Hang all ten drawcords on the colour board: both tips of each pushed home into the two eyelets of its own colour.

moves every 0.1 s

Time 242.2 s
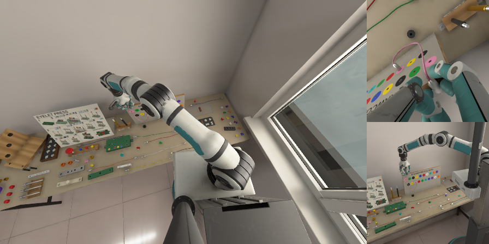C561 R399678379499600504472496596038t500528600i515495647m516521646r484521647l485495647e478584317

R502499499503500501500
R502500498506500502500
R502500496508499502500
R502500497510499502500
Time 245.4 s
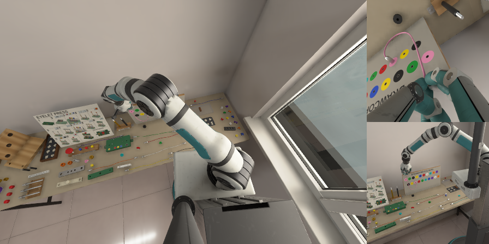C561 R401677373489593534473464589031t500528600i506499643m513516647r487517647l491499644e482566307

R510506468510501503500m501500498r505501500
R508518473509501503500m499501498r506500499
R505528486505501501500m496501500r505499498
R501534498
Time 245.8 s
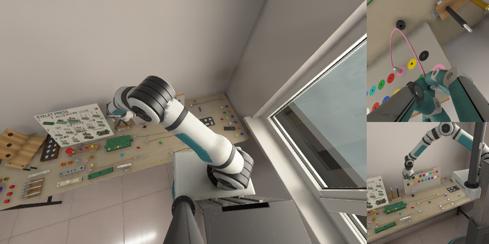C561 R403686365488589544475455586031t500528600i506499643m514516646r489518648l491499644e481562301

R500534504
R501528504m497500501r498498499
R500517506m495500502r498497498
R499508509m494500501r498497497
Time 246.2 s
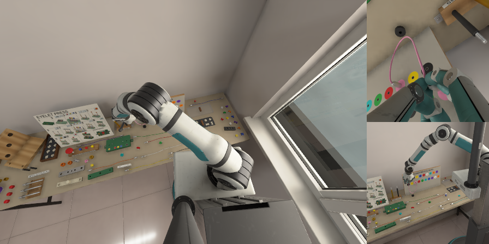C561 R403697368488589544475455586030t500528600i506499643m512517648r486516647l491499644e477571304

R499501507m494500500r500498497
Rm496499498r503499498
Rm498499497r506501499
R501499498
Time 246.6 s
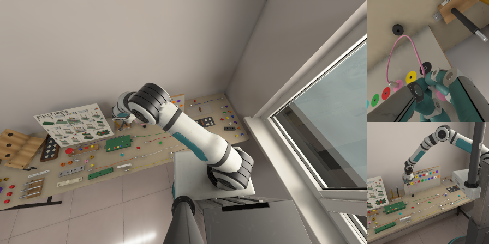C561 R402697369488589543475455586030t500528600i506499643m511517647r486516645l491499644e477572305

hold
hold
hold
hold
